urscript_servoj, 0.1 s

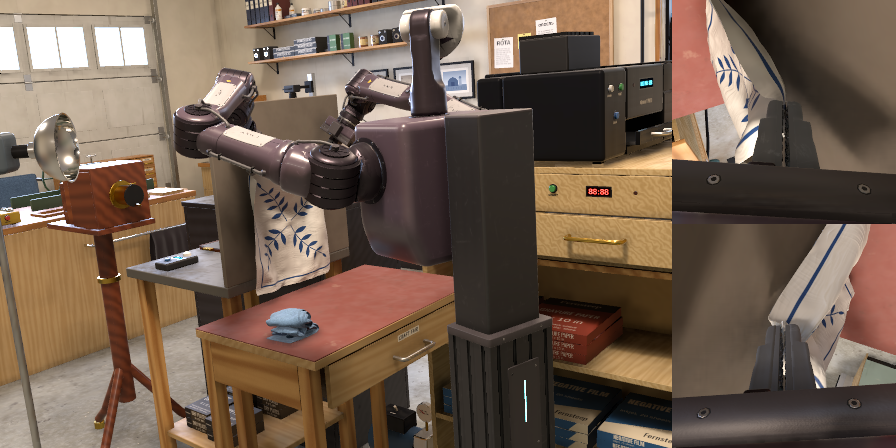R joints 112 10 -129 19 -57 69 14, 746 -165 1164, 27 56 -78, -85 -24 -47, 2. L joints 112 34 -89 78 -69 6 58, 672 102 1176, 53 -34 -78, 85 24 47, 2. Torso joints 711. Base. Camera -1012 896 1372, 83 -52 -19, -54 -84 -8
servoj([1.9524, 0.1668, -2.2488, 0.3384, -0.9962, 1.2082, 0.2375]) # right
rq_move(250) # right
servoj([1.9572, 0.5978, -1.5454, 1.3674, -1.2038, 0.1017, 1.0069]) # left
rq_move(250) # left
set_torso([0.711])
set_base([0.000, 0.000, 0.0000])

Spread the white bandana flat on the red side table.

servoj([1.9524, 0.1673, -2.2456, 0.3388, -0.9987, 1.2054, 0.2357]) # right
rq_move(253) # right
servoj([1.9570, 0.5983, -1.5452, 1.3683, -1.2036, 0.1010, 1.0081]) # left
rq_move(255) # left
set_base([0.000, 0.000, -0.0001])
